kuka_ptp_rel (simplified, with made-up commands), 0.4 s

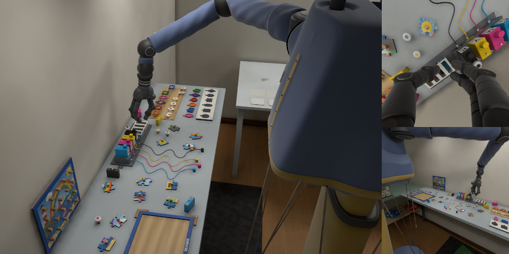R joints 89 58 -115 91 -56 2 72, 764 -473 929, 9 11 -99, 62 77 15, 24, tips 0 -24 176, 15 23 178, -15 22 179. Torso joints 879. Base. Camera 265 1012 1842, 14 -84 -53, -99 -17 1

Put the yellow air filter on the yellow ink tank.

PTP_REL {A1 -2.70, A2 3.16, A3 -1.54, A4 1.58, A5 0.27, A6 -4.70, A7 -2.21}
GRIP(24.4)
